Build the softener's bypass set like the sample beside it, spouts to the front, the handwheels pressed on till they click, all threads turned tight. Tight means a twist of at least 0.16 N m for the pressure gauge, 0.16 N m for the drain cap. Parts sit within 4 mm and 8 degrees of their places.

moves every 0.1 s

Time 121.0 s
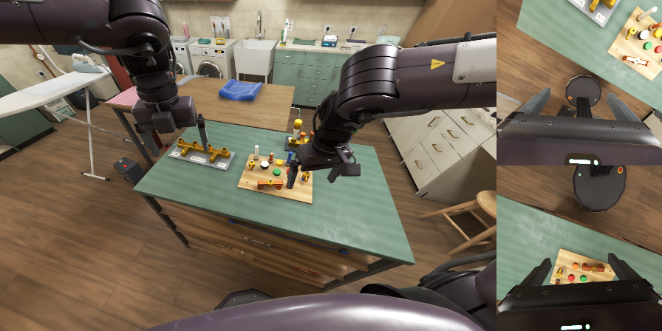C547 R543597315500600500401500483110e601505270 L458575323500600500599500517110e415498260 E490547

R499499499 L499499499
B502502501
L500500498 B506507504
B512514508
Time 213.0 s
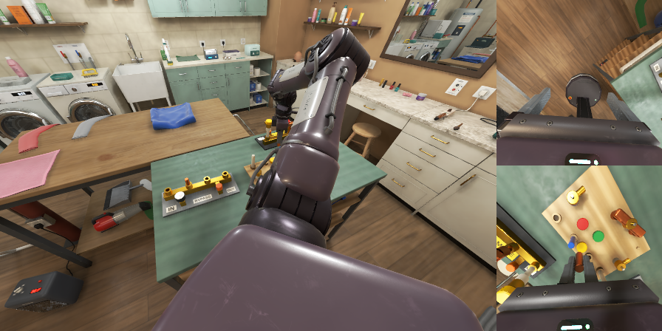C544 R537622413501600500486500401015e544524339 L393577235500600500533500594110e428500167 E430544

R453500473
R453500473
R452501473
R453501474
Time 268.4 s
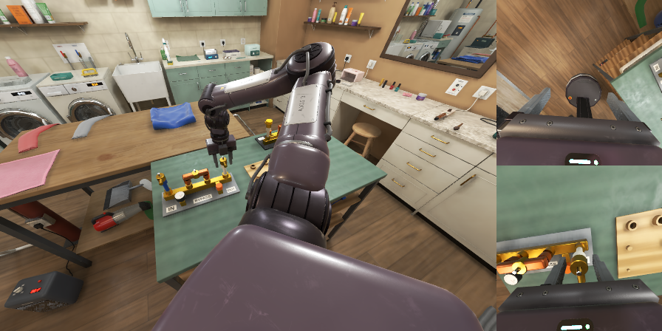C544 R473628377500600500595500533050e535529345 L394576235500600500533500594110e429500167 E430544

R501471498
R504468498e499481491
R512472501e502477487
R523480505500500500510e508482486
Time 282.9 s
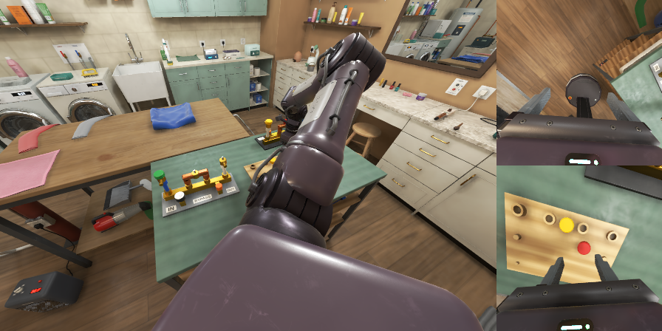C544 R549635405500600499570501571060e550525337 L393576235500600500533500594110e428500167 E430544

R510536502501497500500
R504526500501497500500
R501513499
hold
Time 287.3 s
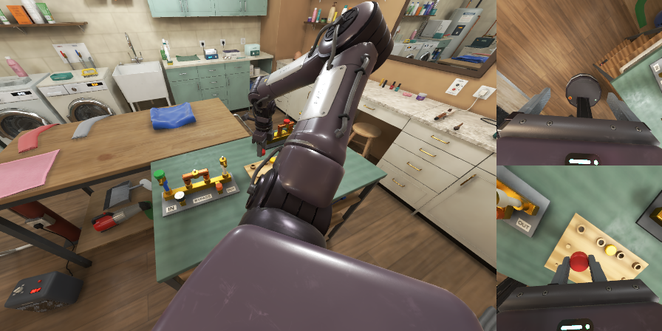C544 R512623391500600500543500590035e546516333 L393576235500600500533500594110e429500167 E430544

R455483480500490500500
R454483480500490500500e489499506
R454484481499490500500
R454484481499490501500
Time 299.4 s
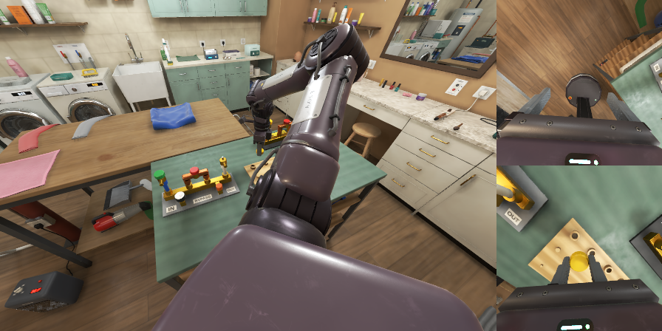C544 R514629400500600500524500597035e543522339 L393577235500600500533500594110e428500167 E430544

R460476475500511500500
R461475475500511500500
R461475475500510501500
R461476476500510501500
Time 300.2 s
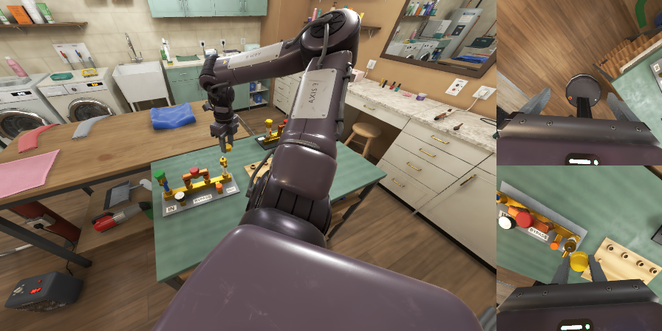C544 R477608379500600500555500584035e538517338 L393576235500600500533500594110e429500167 E430544

R480487486500510500500e487496501
R490493492e493500502
Re497500502
R501499499500500501500
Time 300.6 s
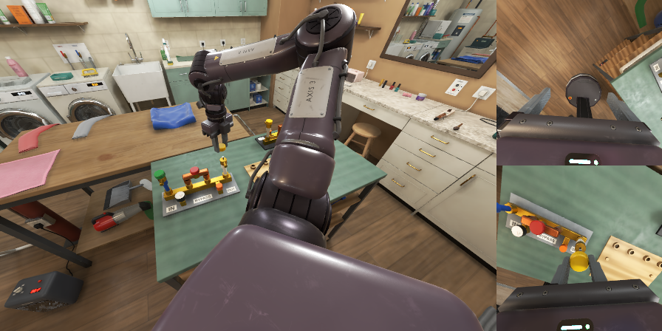C544 R473605376500600500561500579035e535516338 L394576236500600500533500594110e429500167 E430544

hold
R501499498500500500500
R501500498
R501506499
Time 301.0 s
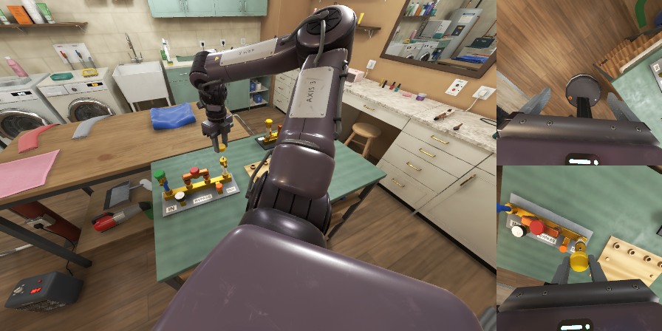C544 R473606376500600500561500579035e536516338 L394577235500600500533500594110e429500167 E430544

R501514500
R502518501
R502519501
R501516499
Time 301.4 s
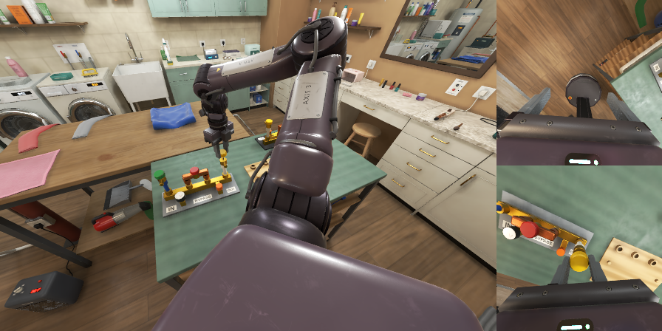C544 R473614377500600500561500579035e535520341 L394576235500600500533500594110e429500167 E430544

R501512498
R501508498
R501505499
R501502499
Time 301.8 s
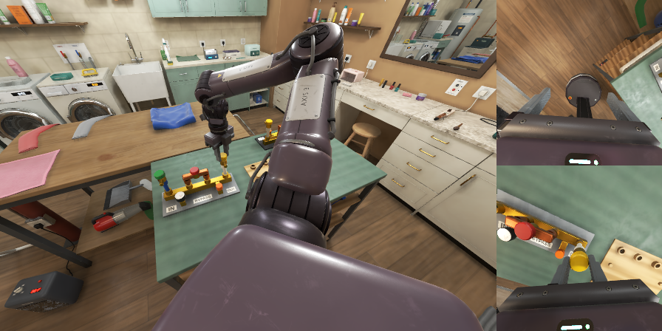C544 R473618377500600500561500579035e535522342 L394577235500600500533500594110e429500167 E430544

hold
hold
R501504498
R501509498
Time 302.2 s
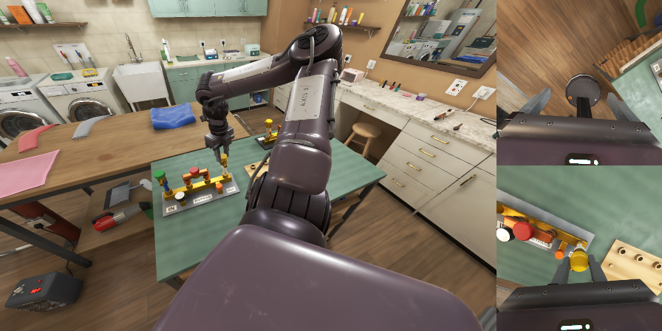C544 R473619377500600500561500579035e535522342 L394576235500600500533500594110e429500167 E430544

R501511498
R502514498
hold
hold
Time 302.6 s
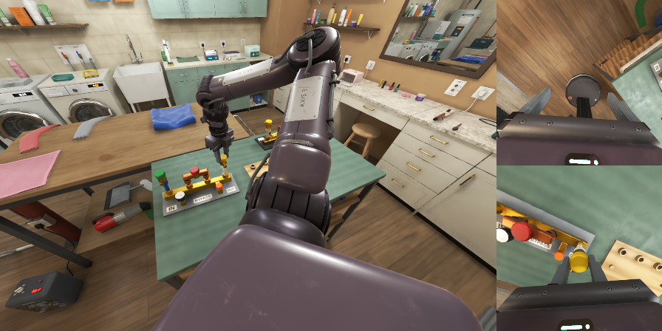C543 R473620378499600501561499579035e534523344 L393577236500600500533500594110e428500169 E430544

R502506499
R502499498
R502494498
R502489498
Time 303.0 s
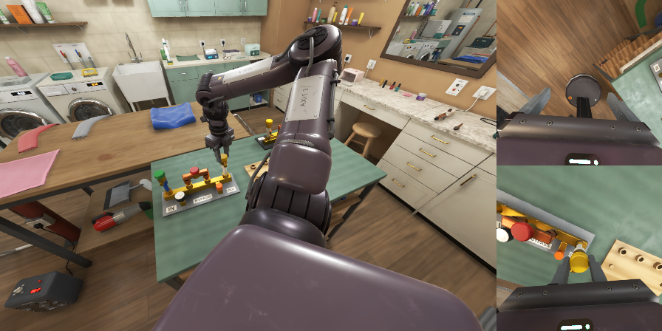C544 R473619377500600500561500579035e535523342 L394576236500600500533500594110e429500167 E430544

hold
R501494497
hold
hold
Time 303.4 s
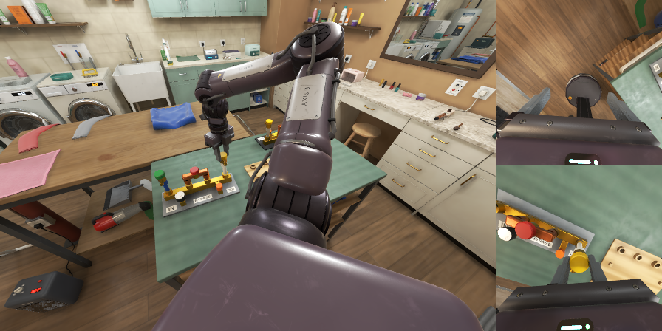C544 R473617377500600500561500579035e535522342 L394576235500600500533500594110e429500167 E430544

R501503499
R501505499
R502505499
R502505498500500500521
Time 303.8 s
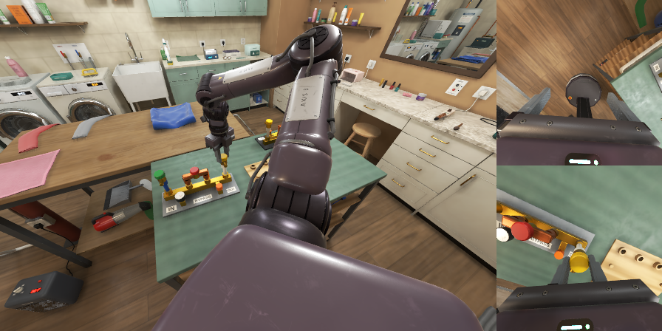C544 R473620377500600500561500579035e535522342 L394576235500600500533500594110e429500167 E430544

hold
hold
hold
hold
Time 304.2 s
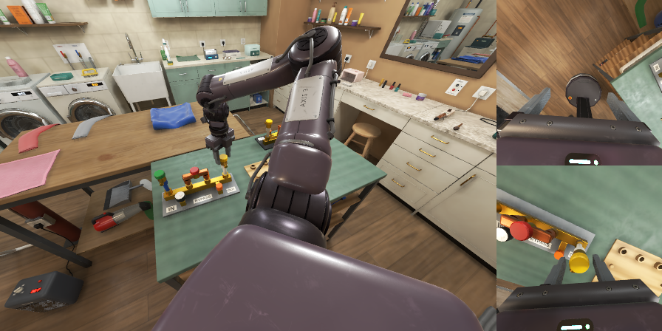C544 R473621377500600500561500579056e535523343 L394576235500600500533500594110e429500167 E430544

hold
hold
hold
R501489499
R502479499
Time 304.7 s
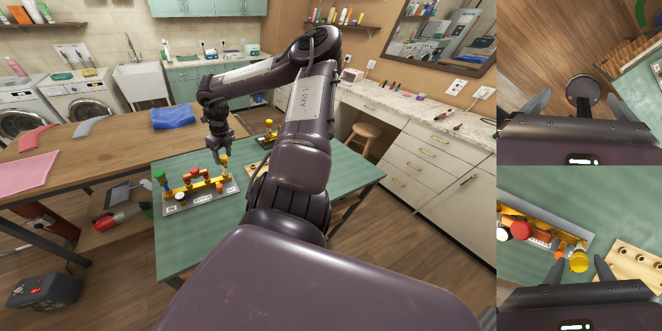C544 R473619377500600500561500579056e535522342 L394576235500600500533500594110e429500167 E430544

R507470500
R514466502500500500514
R529470505
R542477508
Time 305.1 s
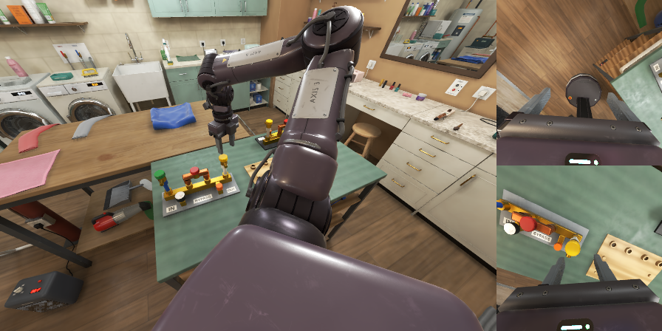C544 R478607378500600500561500579056e540516336 L394577235500600500533500594110e429500167 E430544

R547483510
R546487510
R537490508
R526493505
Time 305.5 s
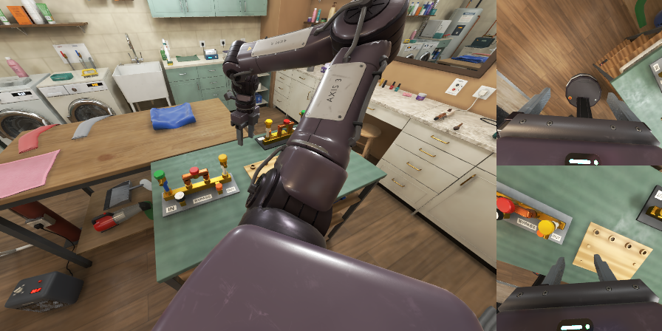C544 R499600383500600500561501579056e548511328 L393576235500600500533500594110e428500167 E430544

R514496502
hold
hold
hold
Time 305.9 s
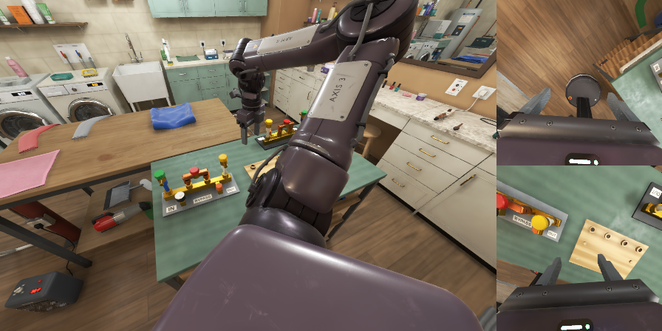C544 R502599384500600500561500579070e549511327 L393577235500600500533500594110e428500167 E430544

hold
hold
hold
hold
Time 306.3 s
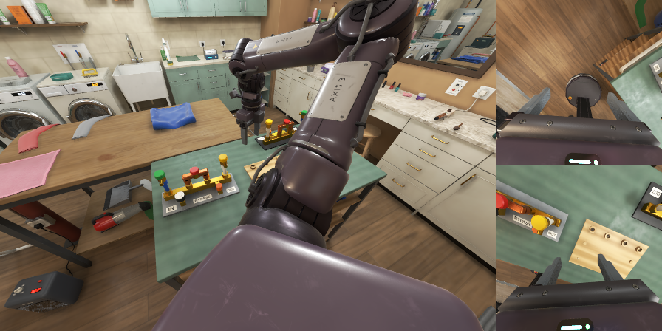C544 R502599384500600500561500579070e549511327 L393576235500600500533500594110e428500167 E430544

hold
hold
hold
hold
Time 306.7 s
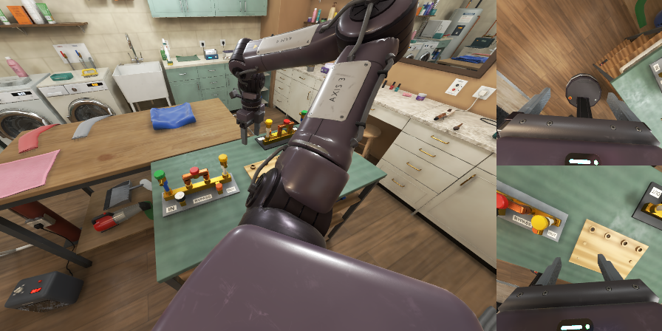C544 R502599384500600500561500579070e549511327 L393577235500600500533500594110e428500167 E430544

done
